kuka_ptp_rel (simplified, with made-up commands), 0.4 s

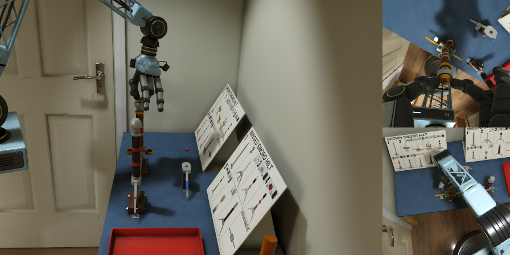R joints -16 19 -15 107 3 67 82, 599 28 305, -22 -5 -97, 14 -99 2, 20, tips 0 -26 158, 30 110 168, 0 18 161, -30 109 168. Torso joints 448. Camera 113 -1361 791, 42 82 -37, 90 -44 4

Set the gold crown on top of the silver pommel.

PTP_REL {A1 0.01, A2 0.10, A3 0.01, A4 0.13, A5 0.03, A6 -0.23, A7 -0.02}
GRIP(17.4)
SET_thumb({thumb_x 0.0, thumb_y -3.0, thumb_z 0.6})
SET_middle({middle_x 0.0, middle_y 2.6, middle_z 1.5})
SET_ring({ring_x 0.0, ring_y 1.3, ring_z -0.8})
